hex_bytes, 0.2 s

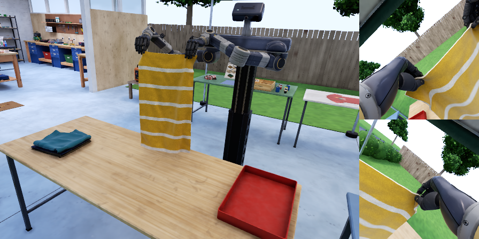R -213 148 1449, -5 84 -54, -9 -55 -83, 0, tips 19 48 121, 20 59 125, 4 45 124, -12 47 122, -28 49 109. L 53 154 1384, -32 84 -43, 51 54 67, 0, tips 15 -40 125, 22 -50 126, 3 -48 125, -13 -47 122, -28 -49 109. Base. Camera 1627, 2 37 93, 100 -4 0

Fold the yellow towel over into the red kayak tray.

800800800800800800FFF800800800800800800800800800800800800800800800800800800800800800FFF800800800800800800800800800800800800800800800800800800
